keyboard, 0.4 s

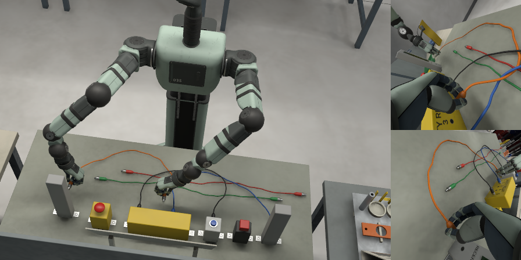R -382 1665 961, -38 92 -11, 92 37 -10, 11, tips 13 28 104, 20 52 105, 5 52 104, -9 37 47. L -6 1662 919, -3 99 -15, 99 1 -11, 10, tips 13 -28 105, 20 -51 105, 5 -51 105, -9 -36 47. Base. Camera 1740, 6 80 60, 100 -7 0

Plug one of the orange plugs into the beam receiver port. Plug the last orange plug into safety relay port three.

R> a1 f1 s1 x11 L> a1 f1 s1 x10
